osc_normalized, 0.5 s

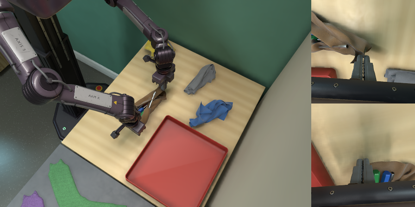R 478 -129 821, 0 14 -99, -100 9 1, 2. L 486 103 877, 8 -5 -100, 9 100 -4, 2. Base. Camera 799 -510 1957, -24 42 -88, 85 53 2

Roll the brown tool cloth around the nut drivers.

[0.115, 0.032, 0.138, 0.000, 0.000, 0.000, 1.00, 0.000, 0.000, 0.000, 0.000, 0.000, 0.000, 1.00, 0.000, 0.000, 0.000]
